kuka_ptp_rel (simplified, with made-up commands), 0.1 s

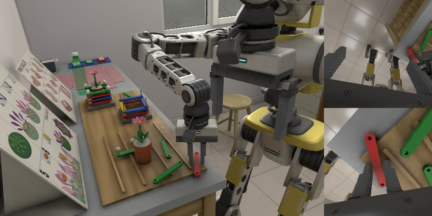R joints 98 25 -107 112 -88 75 41, 367 -54 914, 0 0 -100, 71 -71 0, 21. L joints 129 31 -109 88 -57 94 -127, 447 140 1152, 0 0 -100, 0 -100 0, 110. Torso joints 411. Base. Camera 770 339 1355, -54 -72 -43, -78 62 -7

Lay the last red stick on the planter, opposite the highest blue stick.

; hold
